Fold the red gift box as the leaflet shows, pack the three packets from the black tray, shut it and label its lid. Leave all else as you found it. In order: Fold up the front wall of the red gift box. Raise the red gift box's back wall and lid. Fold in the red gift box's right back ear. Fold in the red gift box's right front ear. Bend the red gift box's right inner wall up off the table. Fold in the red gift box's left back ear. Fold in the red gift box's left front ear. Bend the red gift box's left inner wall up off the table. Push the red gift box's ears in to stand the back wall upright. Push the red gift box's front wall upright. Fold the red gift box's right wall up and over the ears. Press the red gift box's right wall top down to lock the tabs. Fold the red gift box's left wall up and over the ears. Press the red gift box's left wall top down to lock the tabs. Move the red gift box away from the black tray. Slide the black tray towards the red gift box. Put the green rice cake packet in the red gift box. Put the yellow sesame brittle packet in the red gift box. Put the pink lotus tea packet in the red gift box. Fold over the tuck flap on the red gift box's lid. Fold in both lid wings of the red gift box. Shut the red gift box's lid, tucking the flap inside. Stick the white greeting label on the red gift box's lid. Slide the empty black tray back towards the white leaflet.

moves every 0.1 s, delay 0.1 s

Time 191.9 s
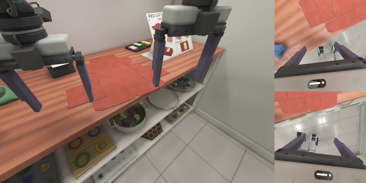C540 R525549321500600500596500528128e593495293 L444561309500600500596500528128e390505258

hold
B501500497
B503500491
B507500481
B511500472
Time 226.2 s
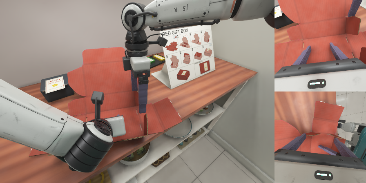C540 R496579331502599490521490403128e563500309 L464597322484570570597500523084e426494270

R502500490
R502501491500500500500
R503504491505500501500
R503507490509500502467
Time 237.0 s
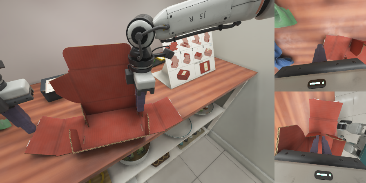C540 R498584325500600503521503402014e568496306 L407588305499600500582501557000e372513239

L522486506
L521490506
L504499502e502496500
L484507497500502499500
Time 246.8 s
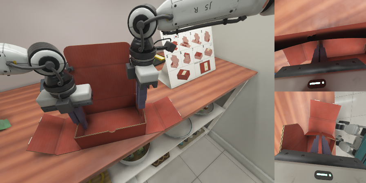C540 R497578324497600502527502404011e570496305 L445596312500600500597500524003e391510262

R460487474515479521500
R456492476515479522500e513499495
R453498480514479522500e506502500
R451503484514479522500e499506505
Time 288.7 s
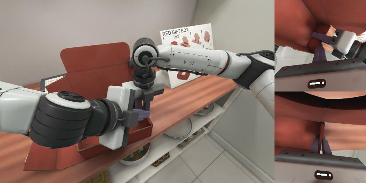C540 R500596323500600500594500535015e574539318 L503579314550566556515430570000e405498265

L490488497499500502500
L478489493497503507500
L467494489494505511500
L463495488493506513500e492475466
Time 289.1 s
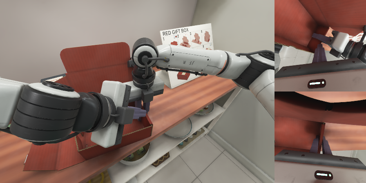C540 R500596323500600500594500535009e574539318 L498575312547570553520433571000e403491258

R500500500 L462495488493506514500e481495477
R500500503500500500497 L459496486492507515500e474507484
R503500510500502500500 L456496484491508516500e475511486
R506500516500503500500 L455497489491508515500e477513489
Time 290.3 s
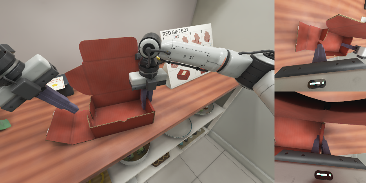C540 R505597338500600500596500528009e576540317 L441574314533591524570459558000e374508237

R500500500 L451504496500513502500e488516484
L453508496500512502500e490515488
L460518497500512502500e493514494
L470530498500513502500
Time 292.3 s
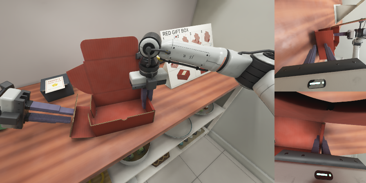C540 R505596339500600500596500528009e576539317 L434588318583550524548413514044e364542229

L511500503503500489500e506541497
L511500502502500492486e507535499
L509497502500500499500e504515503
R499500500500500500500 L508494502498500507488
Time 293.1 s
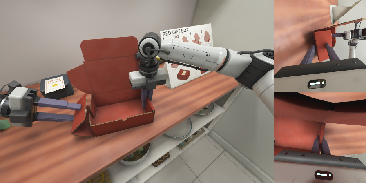C540 R505597339500600500596500528009e576539317 L441584320584548525546412514052e366555231

hold
hold
hold
L508495503499500505497
L516491506497501510500
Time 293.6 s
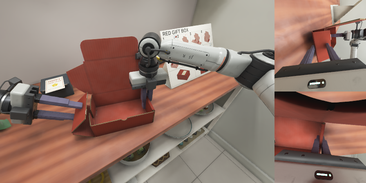C540 R505597339500600500596500528009e576539317 L442584320583550524547413515052e366554231

L522490507496501513500
L524494507496500515500
L523500506495500518500
L520505506494500521500
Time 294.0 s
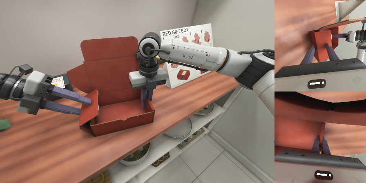C540 R505597339500600500596500527009e576539317 L450580323573566520563425519050e369548242

Re500500501 L513507504493500525500e525468539
L506507502492500529500
L501505500492500530500
L498504500492500530495
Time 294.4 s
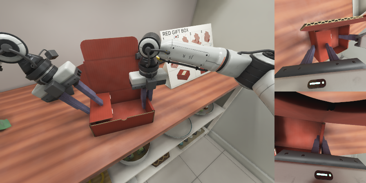C540 R505597339500600500596500528009e576539317 L456583325543590512586456525049e380535259

L496504499492500527500
L495505499494500522500
L497514499496500513500
R500500500500500500515 L500522500499500504493
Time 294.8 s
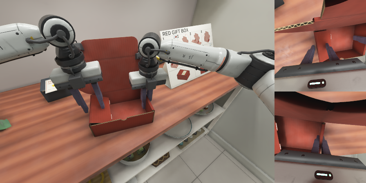C540 R505597339500600500596500528009e576539317 L455584324508600502596492528049e397524273

L499528500
L498528499500500499462
L497518499
R500497500 L500509499
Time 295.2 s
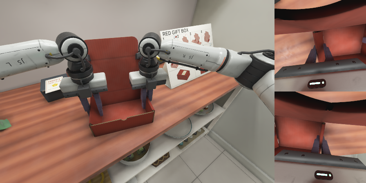C540 R505597339500600500596500527013e576539317 L453594324500600500596501528021e398528274

R500483501 L498506499
R500466501 L496506498
R500458500e497475499
R497459497499502501476e497473498
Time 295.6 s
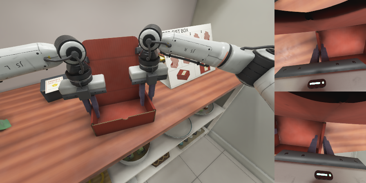C540 R505591339500600500596500528024e575536318 L453595324500600500596500528008e397528273

R484469486497510511500e508486496
R471480474496519521500
R463488471495524525500 L497506499
R458493474494524526500
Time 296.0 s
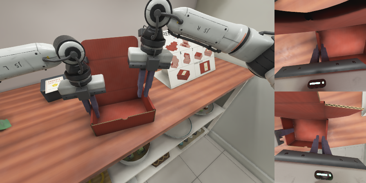C540 R498575332484599499598516513003e579530316 L453595324501600500596499528008e396529273

R454499479494524526500
R452503483494524527500
R451506485494524527500
R451506485494523526500
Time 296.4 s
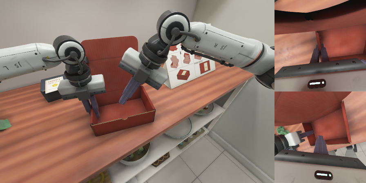C540 R479574323448585504582552476000e586537314 L453595324501600500596499528008e396529273

R450505484496516519500e482516507
R453506484498508511500e469510511 L497506499499500501509
R469508490499504505500e475507508
R487509496
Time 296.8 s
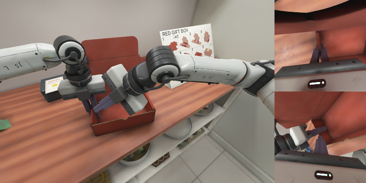C540 R460576317429569515558568455000e579544316 L453595324501600500596499528008e396528273

R497510500
R500511501 L499506499
R501513501 L499507499500500500507
R502516501 L499509499
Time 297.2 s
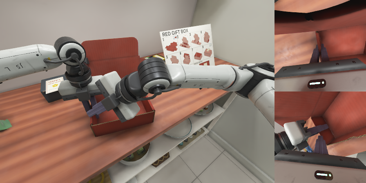C540 R455579315427567516554570454000e577547317 L452596324500600500596500528009e396529274

R501518501 L499510499499500499500
R502520502 L499510499
R502521502
R502521502
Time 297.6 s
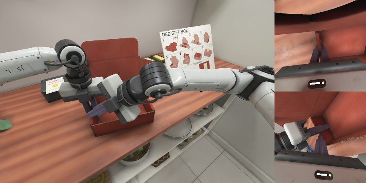C540 R455580315426565517552572454000e578549317 L452597324500600500596500528010e396530274

hold
R502521502498500495500
R502518502
R502515502
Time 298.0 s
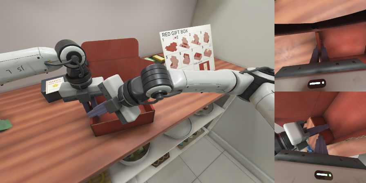C540 R455580315424563516551573455000e579549317 L452597324500600500596500528009e396530274

R502517502
R502521502 L499508499499501500510
R502522502 L499508499499501500506
hold
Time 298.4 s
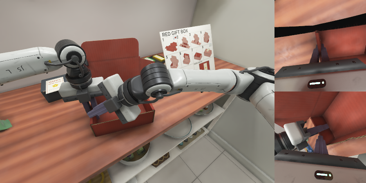C540 R455580315425564516552573455000e578549317 L452597324500600500596500528009e396530274

R503522502
L499507500
R502517502 L500496502
R501511501 L500492501
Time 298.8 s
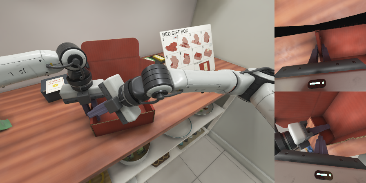C540 R455580315424563516551573455000e579550316 L452599324500600500596500528015e396531274

R501508501 L500495501
R500506501
R500505501
hold
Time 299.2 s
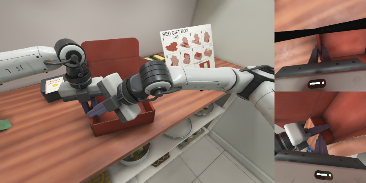C540 R455580315426566516553571454000e578548317 L452597323500600500596500527015e396530273

hold
hold
hold
L500501501
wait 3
R506497501 L499501500500500500492
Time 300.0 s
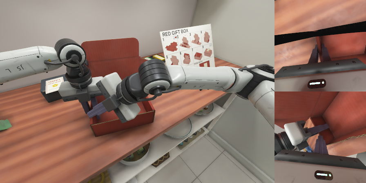C540 R455580315427566516554570453000e577548317 L452597324500600500596500527015e396530273

R514490501500501498500
R528485503499503493500
R542485505497506486500 L499498501
R548488506496508483500 L490486504
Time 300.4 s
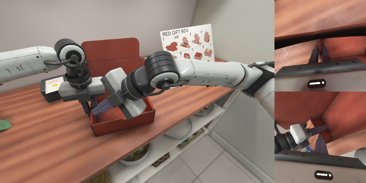C540 R462576315430570517556567452000e581544316 L452597324500600500596500527009e396530273

R550489507496508483500e514474493 L480476508
R550492508496508483500e515477492 L470481512500499500497
R550496510496508483500e513482492 L465492513500499500504e490496492
R550499512496508483500 L476499509
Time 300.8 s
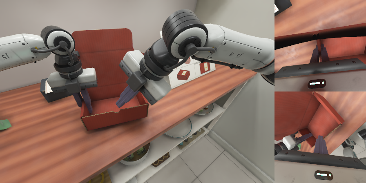C540 R483570318452585519564549441000e588532313 L444589327500600499596500528009e394527271

R551500513497508483500 L492500503
R551501513497508483500
R550501513496508483500
R550501513496508483500
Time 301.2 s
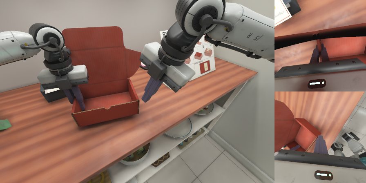C540 R505570324476595519566530431000e593528309 L437589329500600500596500528009e392526270

R550501513496509483500e506491494
R550501512497508483500e508484491
R546500511497507484500e507480490
R529499507498505490500e503486494 L500500500500500499500
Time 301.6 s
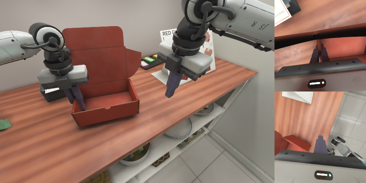C540 R527570329503599515562510422000e596523306 L438589329500600500596500528009e392526269

hold
hold
hold
R500501500
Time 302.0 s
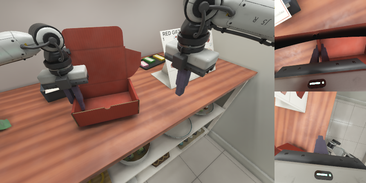C540 R534570331512599512559503419000e597520305 L438589329500600499596500528009e392526269

hold
R500500500 L501499500
hold
hold
hold
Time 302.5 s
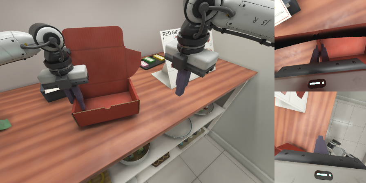C540 R534570331512598512559503419000e597520305 L438589329500600499596500528009e392526270

B500500503
B500500513
B500500527
R499500500 L499500499 B500500541
B500500552
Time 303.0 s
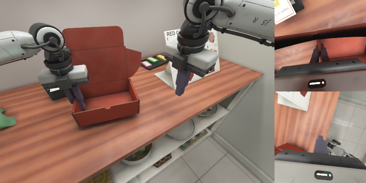C540 R534570331512599512559503419000e596520306 L438589329500600499596500528009e391526268

R499500500 L499500500 B500500561
R499500500 L499500500 B500500567
R499500500 B500500571
B500500573
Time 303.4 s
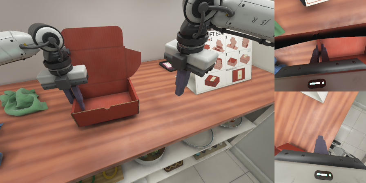C540 R534570331512599512559503419000e597520305 L437589329500600499596500528009e392526269

B500500571
B500500565
B500500557
B500500548
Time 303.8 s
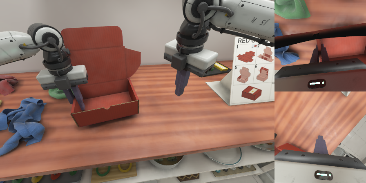C540 R534570331512598512559503419000e597520305 L437589329501600500596499528009e392526269

B500500536
R501500500 B500500523
L502499501
R502500500500500500500
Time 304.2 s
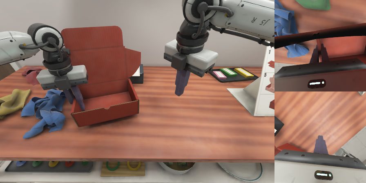C540 R534570331512598512559503419000e597520305 L437589329501600499596499528009e392526269

hold
hold
hold
L500500500
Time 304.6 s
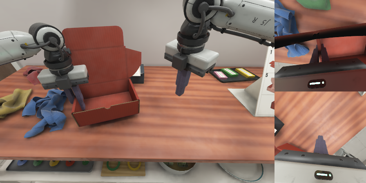C540 R535570331512598512559503419000e597520305 L438589329500600499596500528009e392526270

hold
hold
R515502513501502497524e505495495 L502508500
R531505526502505494500e509490490 L503516501
R538506532502506493500e509493491 L504518501501501500500
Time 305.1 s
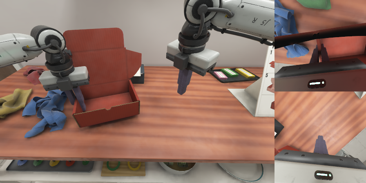C540 R537570333514598513558502419000e598519304 L438590329500600499596500528009e392527270

R539505533503506493500e508500494 L503514501501501500517
R539505533503506493500 L501508501
R540505533503506493500 L500503500500500500500
R540506533503506493500 L500500500
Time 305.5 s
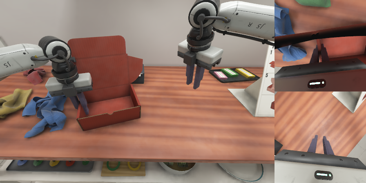C540 R556573349527595514549499413024e601519301 L439597329500600500596500527013e393530270

R541506534503505492500 L500497500
R541506534503505492500 L500482500
R540506533503506493500 L500465500
R540506532503506493500e496501503 L501458500
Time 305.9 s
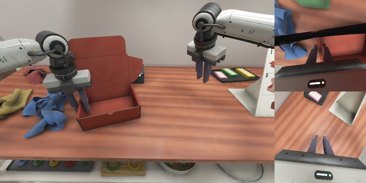C540 R574576364538591514541497409024e602521301 L439591329500600500596500528026e393528270

R541507530503505492500 L498460498499498499500
R541508527504505492500 L482475488497488496500
R541509524504505493500 L465490478495477492500
R539509522503505493500 L457497473494472489500
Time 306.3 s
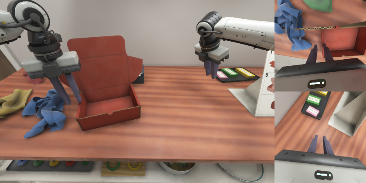C540 R592579377549586514533497405024e600523303 L434577326504600498592497540026e391522267

R538509519503506493500 L456498472494472489500
R538510516503506492500 L457497472494472490500e467508459
R536510514503505492500 L457496473494472490500e472506459
R533510513503505493500 L461491479494472490500e479504464
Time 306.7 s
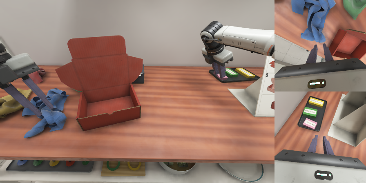C540 R610583384559580512523497403024e597526306 L415576314523597495565488575026e375526250

R530510511503505493500 L470484490494472490500
R528509509503505493500 L492477509493472490500
R524507508503505493500 L512474525493472490500
R514504505502503496500 L520474532494473490500
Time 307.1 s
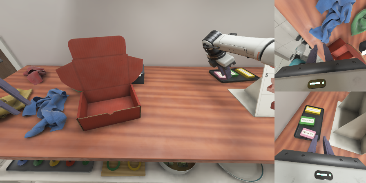C540 R623587389568572510515499401024e594530309 L406568313539592500525489596026e369527240

R504501502 L519474531495472490500
L518475528495472490500
R499500500 L516479525495474491500
L510488515497484494500
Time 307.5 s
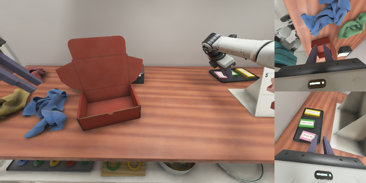C540 R625588390570571509513500401024e592531310 L414557326551585511482497598026e373523247

L503496505499494498500
hold
hold
R507509501500500500492
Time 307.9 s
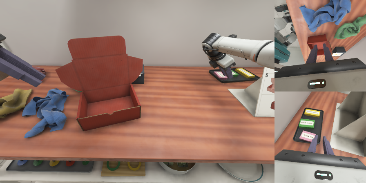C540 R625588390570571509513500401024e592531310 L416555329552584515472500596026e374523248

R513518501
R513519500
R509515500
R504509500
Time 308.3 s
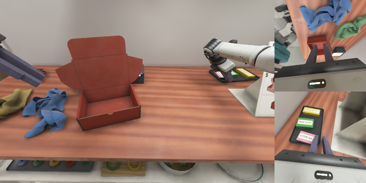C540 R630594390570571509513500401016e593534310 L416555328552584515472500596026e374523248

R501506500
hold
hold
R500500500500500500484
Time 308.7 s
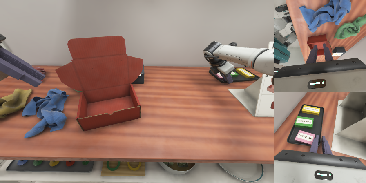C540 R631597390570571509513500401016e593535310 L416555328552584515472500596026e374523248

hold
hold
hold
hold
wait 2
